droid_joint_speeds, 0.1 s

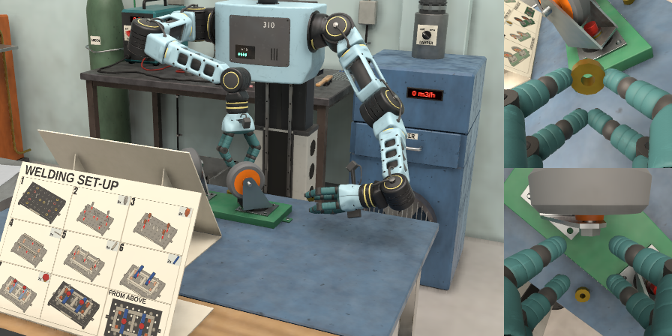R joints 90 8 -107 98 -101 67 -39, 402 72 936, 13 11 -99, 68 -73 1, 32, tips 18 -24 131, 19 24 131, -19 24 131, -19 -24 131. L joints 30 40 -25 39 -65 101 125, 448 302 874, -3 -95 -31, -89 17 -43, 21, tips 18 18 131, 19 -19 131, -19 -6 127, -19 6 127. Torso joints 764. Base. Camera 1913 783 1495, -86 -38 -33, -41 91 1

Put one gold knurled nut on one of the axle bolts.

[0.00, 0.00, 0.00, 0.00, 0.00, 0.00, 0.00, 0.71, 0.000, 0.000, 0.000, 0.000, 0.000, 0.000, 0.000, 0.000, 0.000, 0.000, 0.000, 0.000, -0.24, -0.12, 0.14, -0.03, 0.39, -0.08, 0.75, 0.95, 0.000, 0.000, 0.000, 0.000, 0.000, 0.000, 0.000, 0.000, 0.000, 0.000, 0.000, 0.000, 0.000, 0.000, 0.000, 0.00]
